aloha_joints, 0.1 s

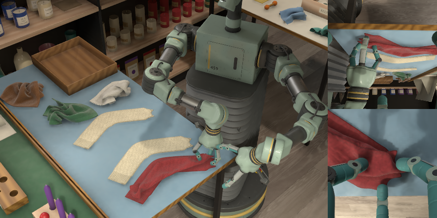R joints 92 -1 -101 90 -122 101 118, 451 74 19, 5 -7 -100, -53 85 -9, 46, tips 0 -31 146, 27 16 147, -26 15 147. L joints 89 39 -80 62 -97 117 -3, 564 209 147, -22 -57 -79, 95 6 -30, 142, tips 0 82 147, 71 -41 146, -71 -41 147. Torso joints 275. Base. Camera 1600 472 1315, -68 -35 -65, -44 90 -2
[1.557, 0.673, -1.393, 1.078, -1.688, 2.042, -0.054, 1.00, 0.000, 0.082, 0.147, 0.071, -0.041, 0.146, -0.071, -0.041, 0.147, 1.606, -0.010, -1.756, 1.570, -2.130, 1.755, 2.053, 0.32, 0.000, -0.031, 0.146, 0.027, 0.016, 0.147, -0.026, 0.015, 0.147, 0.275, 0.000, 0.000, 0.000]

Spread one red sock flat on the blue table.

[1.556, 0.673, -1.393, 1.078, -1.688, 2.042, -0.054, 1.00, 0.000, 0.082, 0.147, 0.071, -0.041, 0.146, -0.071, -0.041, 0.147, 1.600, -0.010, -1.759, 1.568, -2.134, 1.751, 2.055, 0.33, 0.000, -0.031, 0.146, 0.027, 0.016, 0.147, -0.027, 0.016, 0.147, 0.275, 0.000, 0.000, 0.000]
